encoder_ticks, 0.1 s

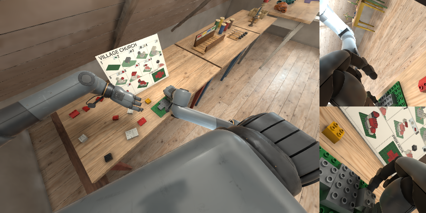R joints -11 48 -28 128 -7 -65 38, 468 -277 40, 15 -30 -94, 98 14 11, 14, tips 16 24 123, 25 65 125, 6 45 64, -14 43 56. L joints 61 51 -64 113 121 -57 -100, 436 -53 148, 18 -51 -84, 85 51 -13, 36, tips 17 -11 124, 27 -82 125, 6 -44 75, -13 -40 66. Torso joints 602. Camera 113 -30 603, 49 -23 -84, -43 -90 0
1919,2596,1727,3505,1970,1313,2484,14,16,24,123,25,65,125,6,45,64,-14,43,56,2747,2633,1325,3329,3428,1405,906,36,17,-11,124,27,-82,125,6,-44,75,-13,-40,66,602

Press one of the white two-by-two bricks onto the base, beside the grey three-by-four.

1925,2587,1720,3501,1961,1304,2487,0,22,50,115,23,39,114,6,45,64,-13,43,56,2747,2633,1325,3328,3429,1405,905,36,16,-10,124,27,-82,125,6,-44,75,-13,-40,66,602
